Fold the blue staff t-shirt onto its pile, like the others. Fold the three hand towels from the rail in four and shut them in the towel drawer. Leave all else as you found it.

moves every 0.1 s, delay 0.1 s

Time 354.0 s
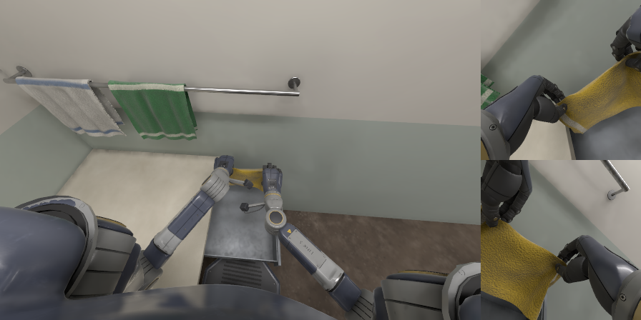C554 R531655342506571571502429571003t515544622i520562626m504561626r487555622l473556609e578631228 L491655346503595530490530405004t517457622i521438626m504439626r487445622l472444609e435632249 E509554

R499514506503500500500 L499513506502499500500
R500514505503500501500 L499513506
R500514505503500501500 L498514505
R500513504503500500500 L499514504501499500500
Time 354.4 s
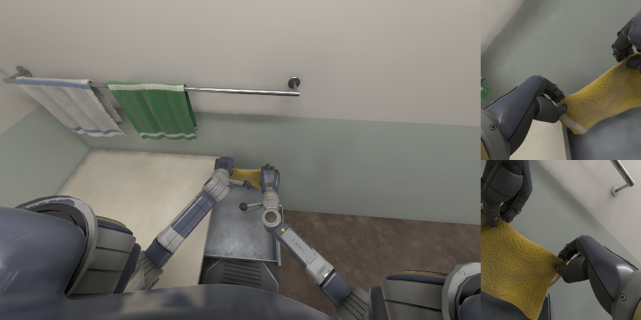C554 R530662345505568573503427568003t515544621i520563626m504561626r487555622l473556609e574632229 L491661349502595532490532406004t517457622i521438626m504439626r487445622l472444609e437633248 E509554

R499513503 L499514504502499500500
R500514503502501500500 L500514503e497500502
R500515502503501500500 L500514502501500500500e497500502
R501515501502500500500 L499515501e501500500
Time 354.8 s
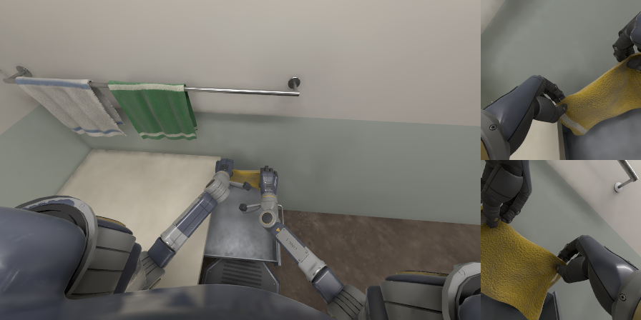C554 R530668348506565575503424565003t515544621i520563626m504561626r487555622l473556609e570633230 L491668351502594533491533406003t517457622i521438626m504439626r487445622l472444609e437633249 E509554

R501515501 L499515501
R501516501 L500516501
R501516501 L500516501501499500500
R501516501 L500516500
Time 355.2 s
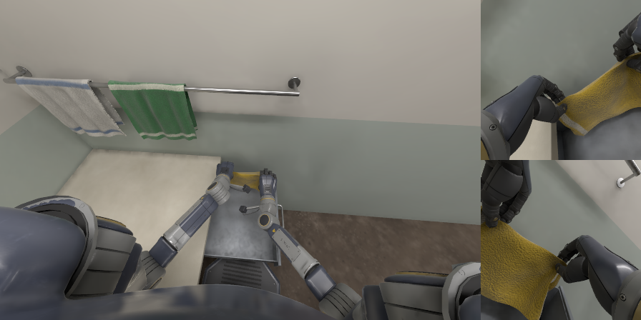C554 R530675348505565576503424565003t515544621i520563626m504561626r487555622l473556609e565634231 L491675352502594534491534406003t517457622i521438626m504439626r487445622l472444609e439633248 E509554

R500516500 L499517500
R500516500 L499516500
R501515500 L500514500
R501512499 L500512500500500500500
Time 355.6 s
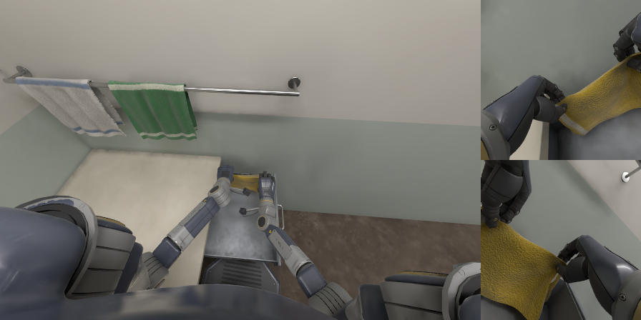C554 R530683349505565576503424565003t515544621i520563626m504561626r487555622l473556609e558634232 L491683353502594534492534406003t517457622i521438626m504439626r487445622l472444609e441633248 E509554

R500510498 L500511498
R500508493498500500500 L499509493499500500500
R499507488497500500500 L498507488
R499506484497500500500 L498506484499500500500
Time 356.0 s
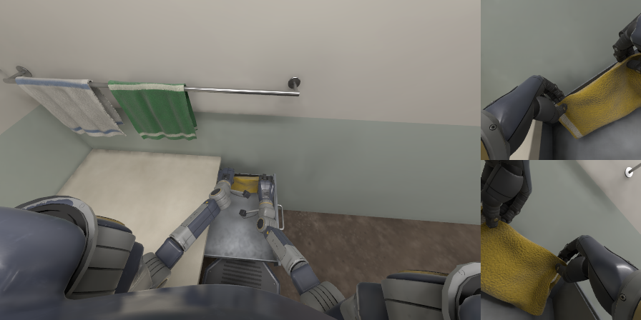C554 R530688347505566575502425566003t515544621i520563626m504561626r487555622l473556609e558634231 L491687351503594533492533406003t517457622i521438626m504439626r487445622l472444609e439633248 E509554

R499505483497501500500 L498506483498500500500
R500503489 L499503489
L500501496
hold
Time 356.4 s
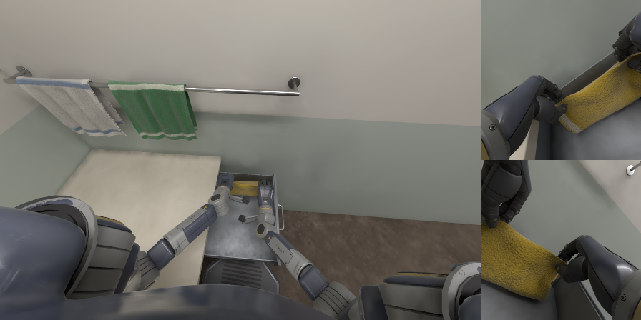C554 R530690342506569573503427569003t515544621i520563626m504561626r487555622l473556609e564634231 L490689346503595531492532405003t517457622i521438626m504439626r487445622l472444609e434632248 E509554

hold
hold
hold
R500502493498500501500 L499502493499500501500
R499506487496500501500 L498506488498500501500e489497504
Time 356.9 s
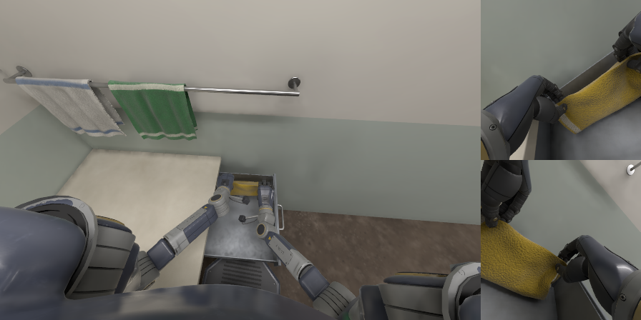C554 R530690342506569572503428569003t515544621i520562626m504561626r487555622l473556609e565634231 L490690345502595531492531405003t517457622i521438626m504439626r487445622l472444609e433632248 E509554

R499507486495500500500e510499497 L498508486497500500500
R499507487495500500500 L498508486496500500500
R500507487495500500500 L499508487496500500500
R499507488495500501500 L499508488497500501500
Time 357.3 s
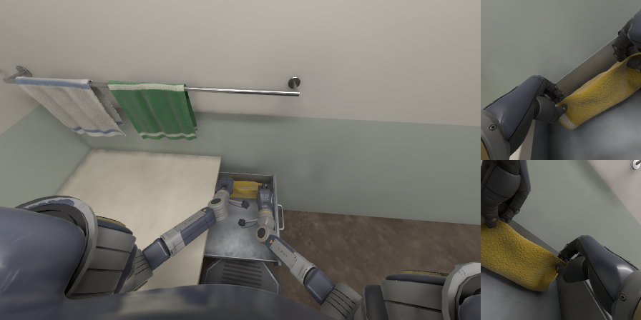C554 R529693336505574567503433574003t515544622i520562626m504561626r487555622l473556609e570633230 L490693339502597526491526404004t517457622i521439626m504439626r487445622l472444609e429630249 E509554

R499507489495500501500 L499508488496500501500
R500507489494500500500 L498507489495500500500
R500507489494500500500 L499507489495500500500
R499506489495500500500t503521490 L499506490496500501500
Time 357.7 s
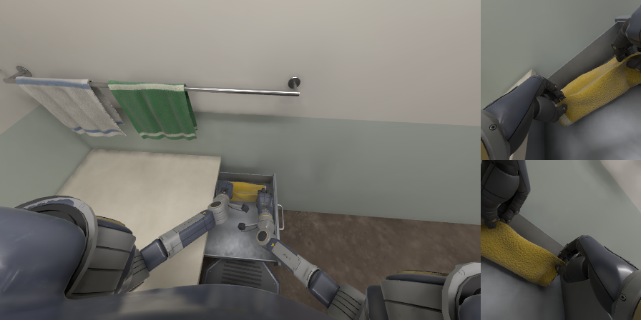C554 R529697331505580560504440580003t516544622i520562626m504561626r487555622l473556609e572633230 L489697334502598520491520402004t517457622i521439626m504439626r487445622l472444609e427630250 E509554

R499505491496500501500 L499505492496500501500
R500504494496500501500i500482494 L499504493497500500500
R500502496m501490496 L499503495498500500500
R500501497499500500500
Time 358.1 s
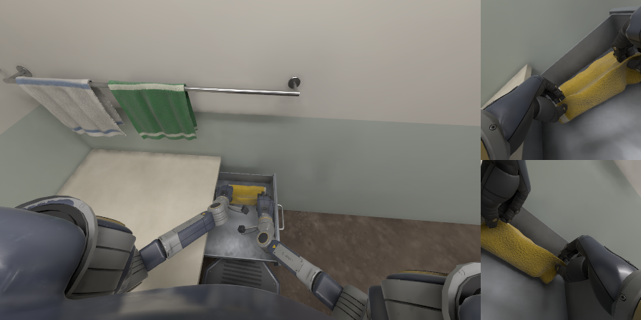C554 R528699327504583555504445583003t516543622i520562626m504561626r487555622l473556609e574632230 L489699331501599515491515402004t517457622i521439626m504439625r487445622l472444609e427630250 E509554

Ri500482493m500490496r501498500l500499500 L500500499
hold
Rt502523489
Rm501490496r500499499
Ri498482493
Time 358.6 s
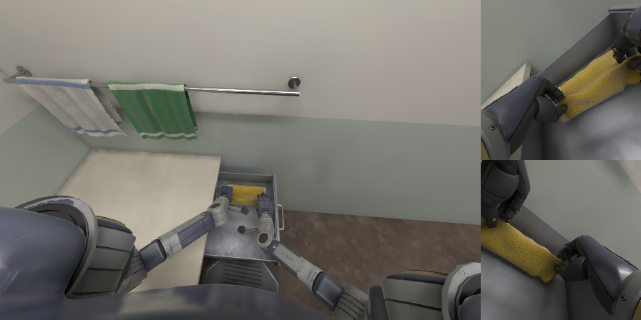C554 R528700327504584554504445584003t517543622i522561626m504559626r488553622l473555609e574632230 L489700331501599514491514401004t517457622i521439626m504439625r487445622l472444609e427630250 E509554

R500500497 L500500497499500500500
R500501495499500500500 L500501495
R499502492498500500500 L499502492499500500500
R499504489498500500500 L498504489
R499505488498500500500 L498505488498499500500
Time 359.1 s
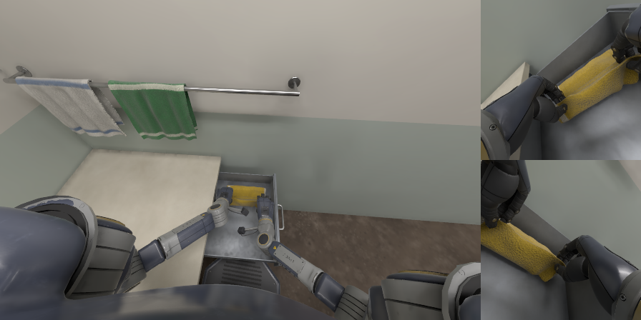C554 R528701324504585553504447585002t517543622i522561626m504559626r488553621l473555609e576632229 L489701328501599513491513401004t517457622i521439626m504439625r487445622l472444609e425629250 E509554

R499505488497500500500 L499505488
R499505489497500500500 L499506488498500501500
R499506489497500500500 L498506489e494497503
R500507489496500500500 L499506489499500500500
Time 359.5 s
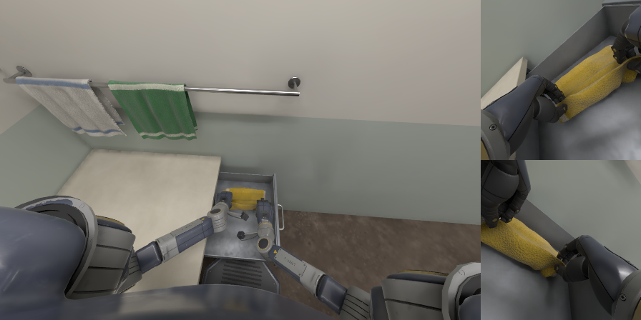C554 R527703320504587550504450587002t517543623i522561626m504559626r488553621l473555609e577631229 L488703323500599510491510401004t517457622i521439626m504439625r487445622l472444609e423628250 E509554

R500507490496500500500 L499507490499500500500
R500505492 L499506492
R500503495499500500500 L499503495499500500500
L499502497
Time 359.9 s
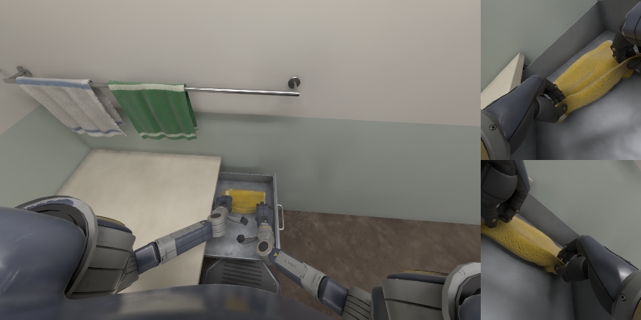C554 R527706316504589546504454589002t517543623i522561626m504559626r488553621l473555609e578631229 L488706320501600509491509401004t517458622i521439626m504439625r487445622l472444609e422628250 E509554

hold
R500501499
hold
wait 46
R501501504 L500500504
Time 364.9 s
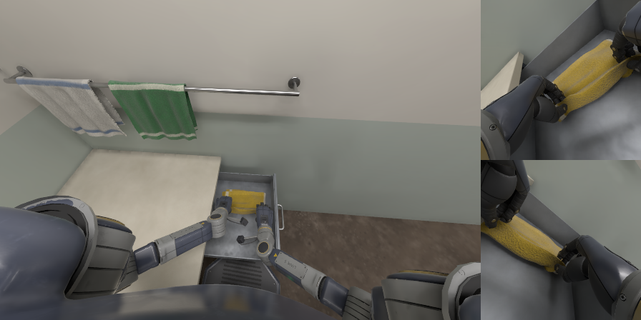C554 R527706316504589546504454589003t517543623i522561626m504559626r488553621l473555609e578631229 L488706319501600509491509401004t517458622i521439626m504439625r487445622l472444609e422628250 E509554

R501501508 L501500508
R501501510 L501500510
R502501511 L501500511
R502500511 L501500511
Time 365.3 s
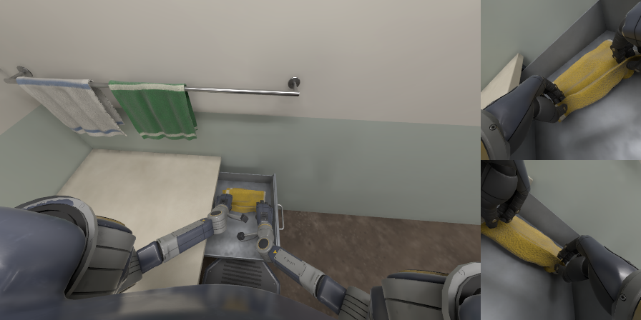C554 R528706320503589546504454589002t517543623i522561626m504559626r488553621l473555609e576632229 L488706324501600509491509401004t517458622i521439626m504439625r487445622l472444609e425629250 E509554

R502500511 L501500510
R501500511 L500500510
R501500511 L500500511
R502500511 L501500511
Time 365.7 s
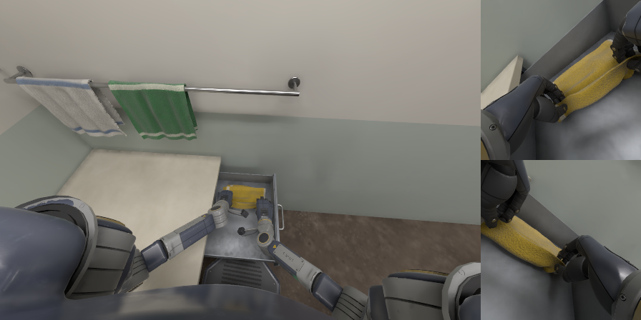C554 R528706325503589545504454589002t517543623i522561626m504559626r488553621l473555609e573633229 L489706329501600508491509401004t517458622i521439626m504439625r487445622l472444609e429630250 E509554

R502500510 L501500510
R501500510 L501499510e508503502
R501500509 L501499509
R501500505 L500500505
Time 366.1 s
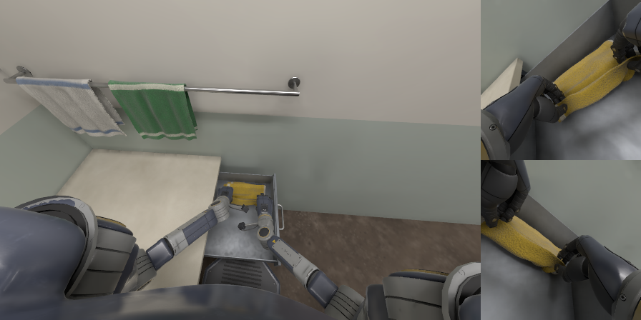C554 R528706329503589545504454589002t517543623i522561626m504559626r488553621l473555609e570633230 L489706333501600508491508401004t517458622i521439626m504439625r487445622l472444609e432631250 E509554

hold
L500500500
hold
R500500500t501520491i499483494m500491496 Lt501479491i499517494
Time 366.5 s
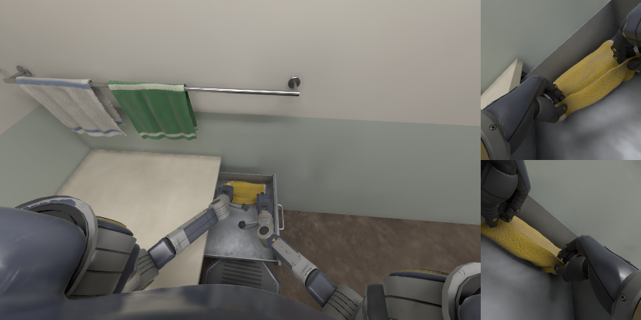C554 R529706330503589546504454589003t517542623i522561626m504559626r488553621l473555609e569633230 L489706334501600509491509401004t517458622i521439626m504439625r487445622l472444609e434632250 E509554

Rt500515494i499486496m500493497 Lt501483492i499515495m501508497
Rt500513495i499488496 Lt501484493
R500499500t499509497i498491497m500495498r500501500l500501500 Lt500489496i499512496m500506498r500500499l500499500
Rt499500500i499495499m500498499r500504500l500504500 Lt499499500i500506498m500503499r500497500l500496500
Rt498494501i499498499m500500499r500506500l500506500 Lt498506501i500502499m500502499r500496500l500495500
Rt498494501i500498499 Lt498506501m500502499r500496500l500496500
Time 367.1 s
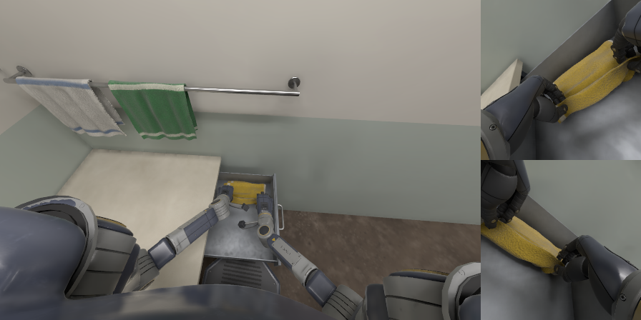C554 R529705330503589545504454589005t516540624i521560626m504559626r488556621l473558609e568633230 L489706334501600509491509401007t517461624i521439626m504439626r487443622l472442609e434632250 E509554

Rt498495501 Lt498504501r500498500
Rt499494500i500501499m500503500r500504500l500503500 Lt498504500i500499500m500499500r500497500l500497500
Rr500503500l500503500 L499499499t498503500l500497500
Rt499495500 Li500498501
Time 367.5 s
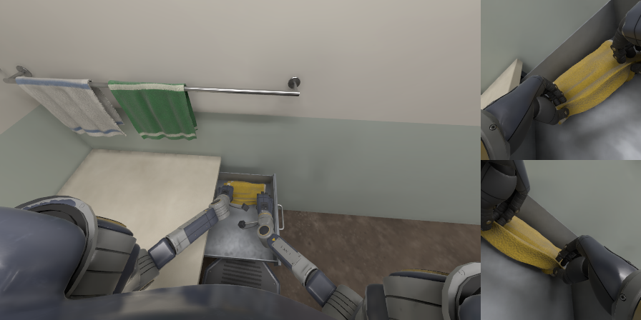C554 R529705330504589545504454589013t515533624i521561625m504561625r488561621l473562609e568633230 L489706333501600508491509401014t515469625i521440625m504439625r487439622l472438609e433632250 E509554

Li500499500
Rt499495500i500503500m500502500r500503500l500503500 Lt500502500i500497500m500497500r500497500l500497500
R500498498 L501499498t501501500
R500497497t500494500i500505501m500504500r500505500l500505500 L501498497t501502500i500496500m500496500r500496500l500497500
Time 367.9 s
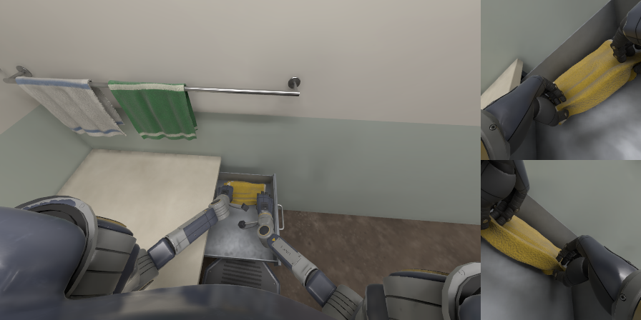C554 R529705330504589545504454589019t514528624i521563625m504563625r488563621l473565609e569633229 L489706333501600508491509401018t514471625i521438625m504437625r487437622l472435609e433632250 E509554

R499497497t501498500 L500497497t501502500i500496500m500497500r500497500l500497500
R499498497t501498500i500505500m500505500r500505500l500505500 L500497497t500503500m500497500r500497500l500497500
R500497497r500503500 L500497497t500504500i500496500m500496500r500496500l500496500
R500496497t500498500i500504500m500504500r500504500l500504500 L500496497
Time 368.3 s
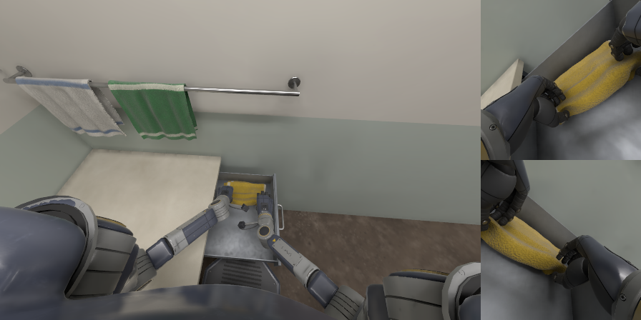C554 R528704329504589545504454589028t515525624i521568625m504568625r488569621l473571609e570633229 L489705332501600509491509401025t515473625i521433625m504433625r487433622l472431609e432631250 E509554

R499491495t500497500i500504500m500504500r500503500l500503500 L499490495501500500500t500505500i500495500m500495500r500495500l500495500
R499484492501500500500t500496500i500504500m500504500r500504500l500504500 L499484492502500500500t500503500i500497500m500497500r500498500l500497500
R500482490t500495500i500504500m500505500r500504500l500504500 L499482490502500500500t500506500i500495500m500495500r500495500l500494500
R499481490501500500500i500503500r500504500l500504500 L499481490502500500500t500503500i500498500m500497500r500497500l500497500
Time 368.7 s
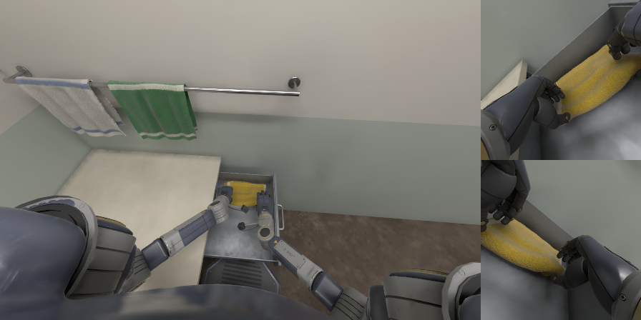C554 R528699326504589546504454589037t515521624i521573625m504573625r488573621l473575609e576632228 L489700330501599510491511401035t515478625i521428625m504428625r487428622l472426609e426629250 E509554

R499476491502500500500t500496500i500504500m500504500r500504500l500504500e517495499 L500476491503500500500t500505500i500495500m500495500r500495500l500495500
R500472492502500500500t500496500i500504500m500503500r500503500l500503500e518494499 L500472491504500500500t500503500i500497500m500497500r500497500l500498500
R499470492502500500500t500496500i500504500m500503500r500503500l500503500 L499470492503500500500t500505500i500495500m500496500r500496500l500496500
R499471493502500500500i500502500 L499471492503500499500e486493502
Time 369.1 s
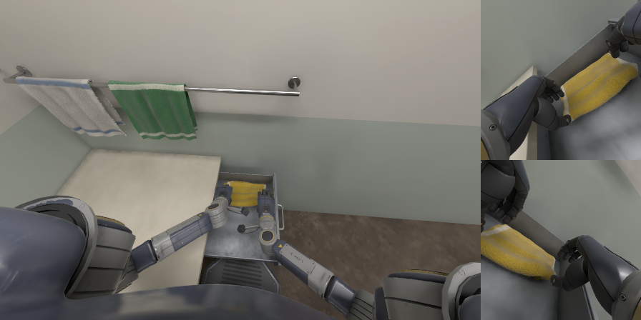C554 R528688323503588548504452587047t515516624i521578625m504578625r488578621l473580609e583629227 L488689326501599515491515402045t515483625i521423625m504423625r487423622l472421610e420627250 E509554

R500482495 L500482495
Rr500501500 L500494498
hold
hold
